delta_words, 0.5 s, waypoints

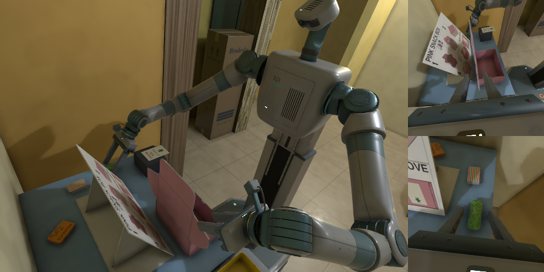R -337 767 820, -42 82 -38, -67 0 75, 73. L 85 532 395, -45 70 54, 77 0 64, 40. Base. Camera 1595, 7 55 83, 99 -13 0

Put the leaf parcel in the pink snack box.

R left 1 down 4 near 1 tipaway 0 L right 0 B500500500
